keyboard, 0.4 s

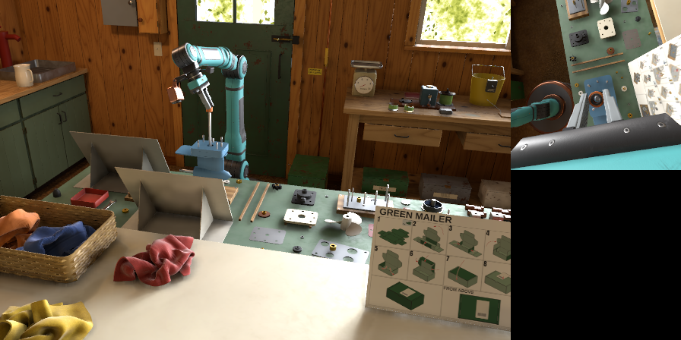R -183 540 1841, 44 89 -10, -22 0 -98, 26. Base. Camera 967, 1 41 91, 100 -2 0

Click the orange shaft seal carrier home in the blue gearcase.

> d1 f20 x10
